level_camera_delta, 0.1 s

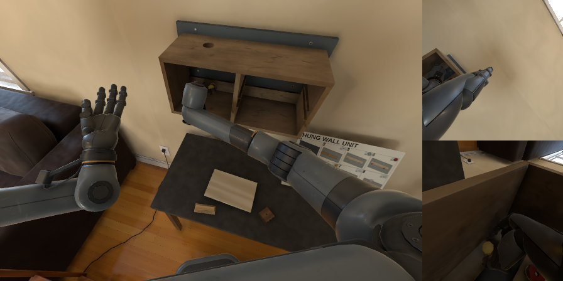R -9 461 650, 62 28 73, -77 40 50, 25, tips 17 18 123, 26 74 125, 6 44 75, -13 41 67. L -265 217 315, -4 -90 44, 8 -44 -90, 28, tips 58 -103 74, 33 -143 97, 6 -153 101, -22 -144 97. Base. Head -9 52. Camera 869, 0 78 62, 100 0 0

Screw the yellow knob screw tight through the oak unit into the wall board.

R501501503500499501500t500500500i501501500m500500500r500500500 L500500499500500500501t500500500i499501501m500500500r500500500
